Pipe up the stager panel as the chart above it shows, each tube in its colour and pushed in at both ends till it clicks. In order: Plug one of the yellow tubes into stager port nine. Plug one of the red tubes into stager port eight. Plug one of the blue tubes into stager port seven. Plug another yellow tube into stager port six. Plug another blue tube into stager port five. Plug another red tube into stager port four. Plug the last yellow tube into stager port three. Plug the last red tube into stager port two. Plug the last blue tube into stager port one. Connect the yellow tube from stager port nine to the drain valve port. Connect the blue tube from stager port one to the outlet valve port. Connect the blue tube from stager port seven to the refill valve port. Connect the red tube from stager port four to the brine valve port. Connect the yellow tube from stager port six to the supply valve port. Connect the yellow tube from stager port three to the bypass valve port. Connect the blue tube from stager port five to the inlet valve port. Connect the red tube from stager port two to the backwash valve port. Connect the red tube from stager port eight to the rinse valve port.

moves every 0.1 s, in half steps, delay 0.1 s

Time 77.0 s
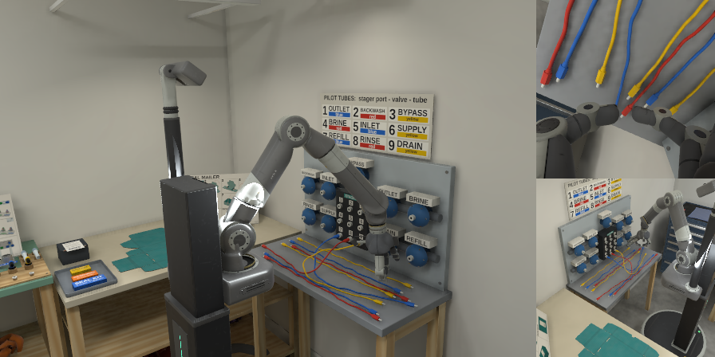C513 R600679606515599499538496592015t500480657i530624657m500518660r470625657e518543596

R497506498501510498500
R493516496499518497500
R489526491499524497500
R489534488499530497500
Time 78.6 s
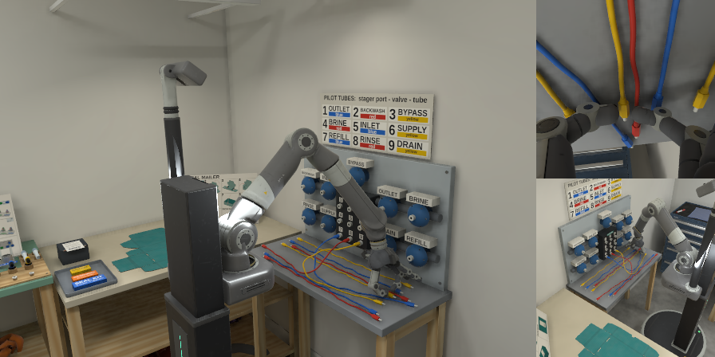C513 R605700610520597484586491550015t500480657i530624657m500518660r470625657e526558620

R465498476
R468500476
R480500483
R491500492t500500501
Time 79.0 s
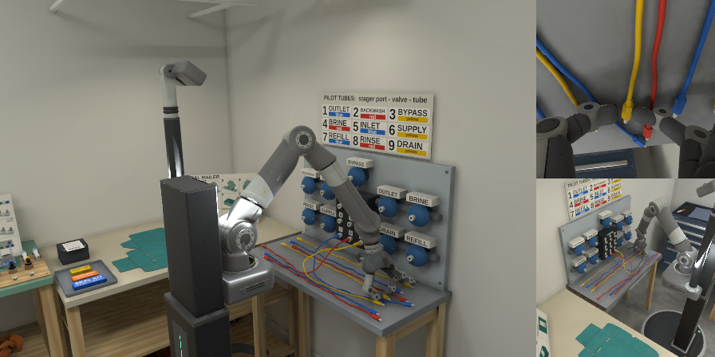C513 R599700606521597484586490551015t500480657i530624657m500518660r470625657e524555618

R509500505
R521500515
R525500520
R525502520
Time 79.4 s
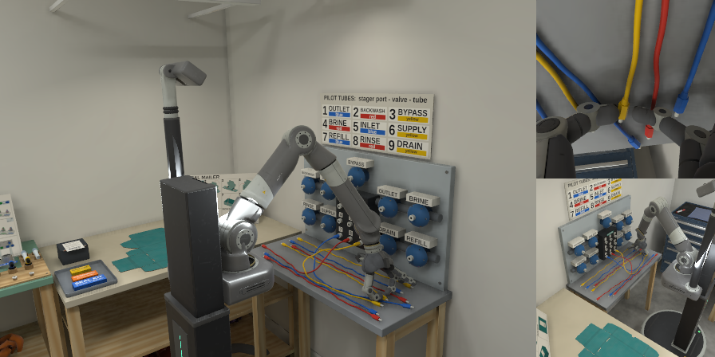C513 R601700607520597484586490550015t500480658i530624657m500518660r470625657e525556619

R519500514
R509500508
R492502509
R479504515
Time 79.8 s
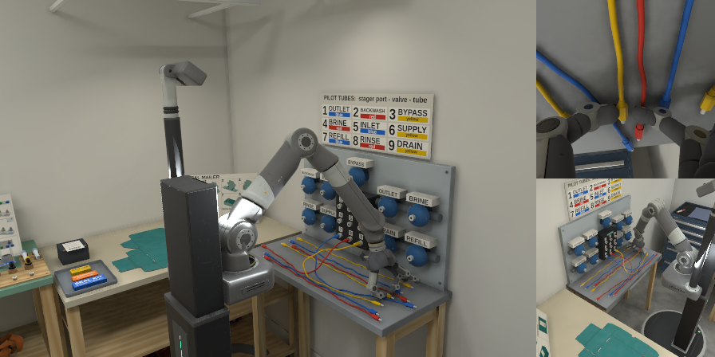C513 R604700610520597484586491551015t500480658i530624657m500518660r470625657e526557620

R476508520
R481510519
R490510513
R494512506t500498501
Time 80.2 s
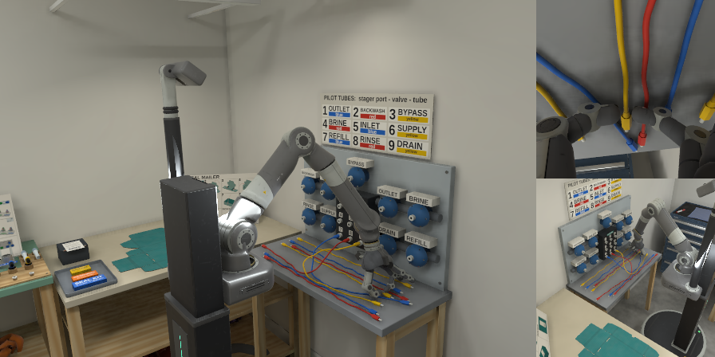C513 R600700613520597484586490551014t500481657i530624657m500518660r470625657e524557623

hold
hold
R498506503t500502502m500496500
R499504502t500503502m500495500
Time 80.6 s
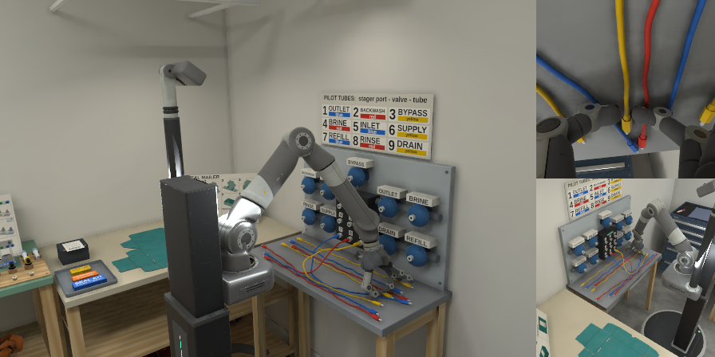C513 R600701613520597484586491551013t500481656i530624657m500518660r470625657e524557623

Rm500495500
Rt500504501m500495500
Rt500499500m500495500
Rm500495500
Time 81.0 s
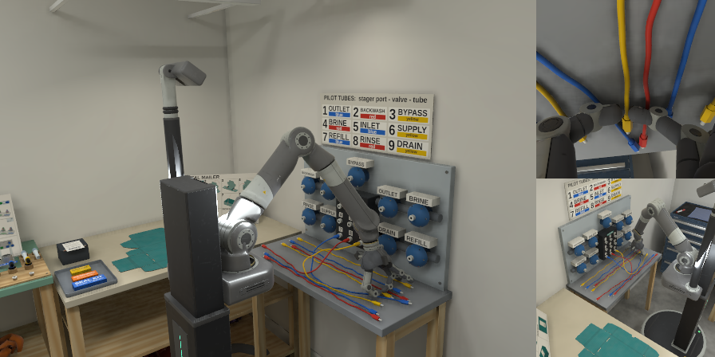C513 R599700613520597484586491551005t500484658i530624657m500512660r470625657e524557622

R501508503m500495500
Rm500495500
Rm500495500
Rt500500501m500498500
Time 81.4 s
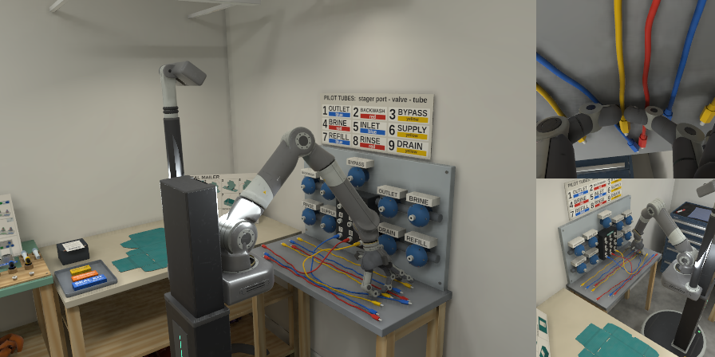C513 R600701613520597484586491551001t500483657i530624657m500507660r470625657e524557622

Rt500504500i500498502m500495497r500498501
Rt500509497i500493506m500487492r500495504
Rt500514494m500481486r500492507
R501508503i500493506m500480486r500492506
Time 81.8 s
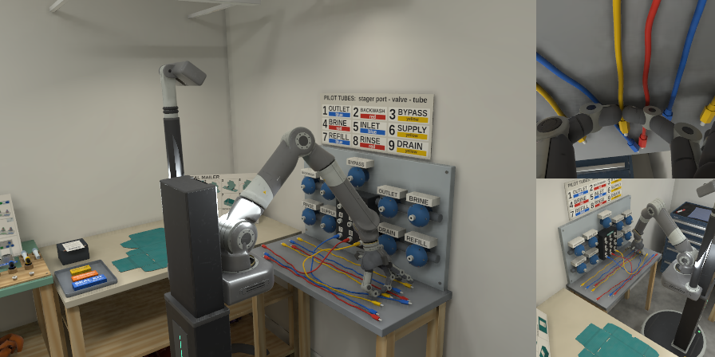C513 R600700613520597484586491551000t500484657i530622660m500506660r470622659e524557622

Rt500513493i500492506r500492506
Rt500513493r500492506
Ri500492506r500492505
Ri500492506m500480486r500492505
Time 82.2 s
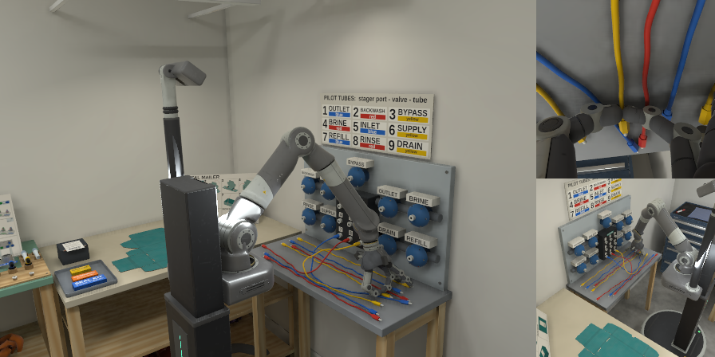C513 R600700614520597484586490551000t500484657i530618663m500506660r470613666e524557622

Rr500492505
Ri500492506r500492505
Rr500492505
Ri500492506r500493504
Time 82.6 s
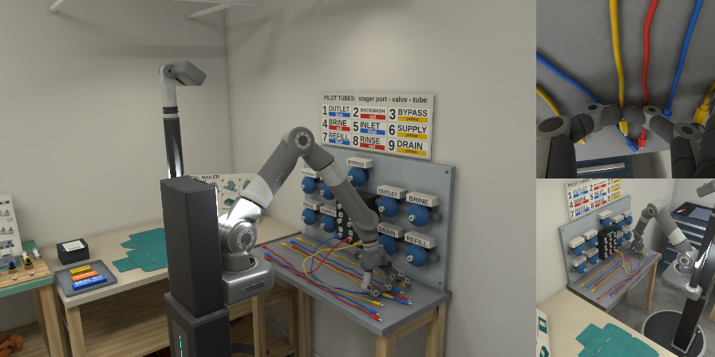C513 R600700614521597485586489551000t500485657i530616664m500506660r470605671e524556622

Rt500513493
Rm500479485
Rr500498501
hold
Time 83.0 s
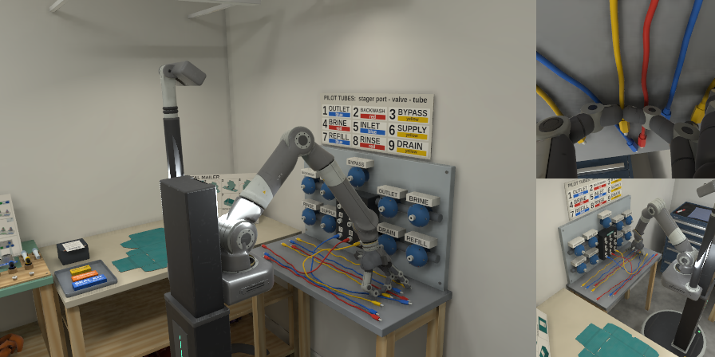C513 R600700614522597485585488551000t500485657i530615666m500506661r470600675e524556622

hold
R500482500r500498501e486496508
R497452501498498503500
R490426501501488498500t500513493
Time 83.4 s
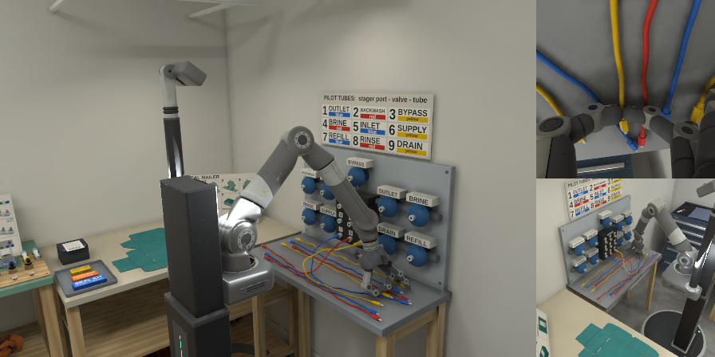C513 R600697614521597485585489551000t500485657i530610669m500506661r470598675e520554621

R482414503503476495500t500510495i500498501m500483489r500498500
R475422506504470493500t500508496m500486491r500498501
R475438510503466495500t500510495m500484489r500498501
R476448516503464495500t500511494i500498501m500482488r500498501
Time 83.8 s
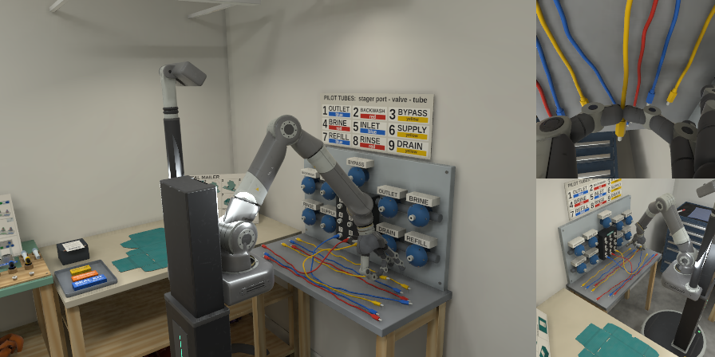C513 R595680615528596493573484566000t500485658i530607671m500506661r470596676e507541609

R477454519504464498500t500513493i500496502m500480486
R476460523504464498500t500514492m500478484r500499500
R477464526502466497500i500496502
R478466529501466498500i500496502
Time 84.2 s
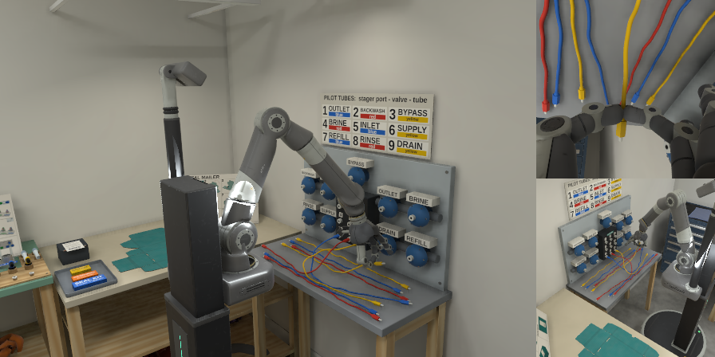C513 R591671619531595502554480582000t500485658i530603673m500506661r470594677e501536601

R478470529501464498500i500496502
R479476530503464499500i500496502
R478478531503464499500i500497501
R479482534501464498500i500497501
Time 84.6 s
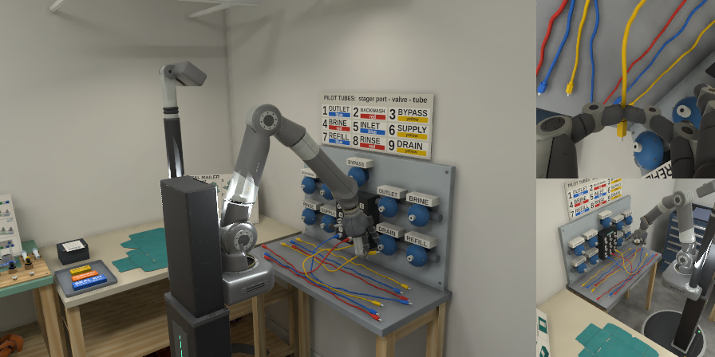C513 R586664626531594512529479593000t500486658i530599675m500506661r470595676e495533594

R478484536499464497500
R480486537501464498500i500497501
R480490537501464498500
R480492537501464498500m500477484
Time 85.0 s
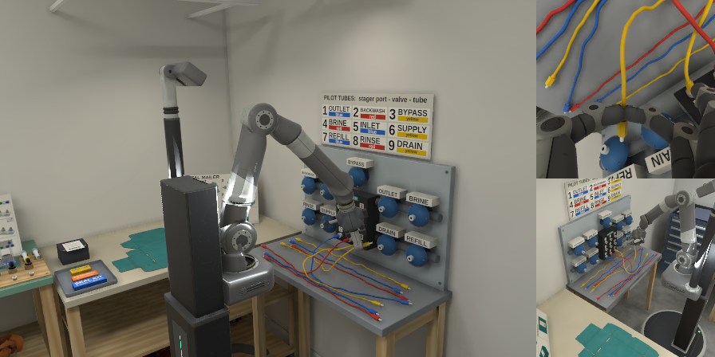C513 R580660635528594521498479598000t500486658i530595676m500506661r470595676e491531591

R480494537501464498500
R481494538501464498500
R481496538501464498500
R481496538499464497500
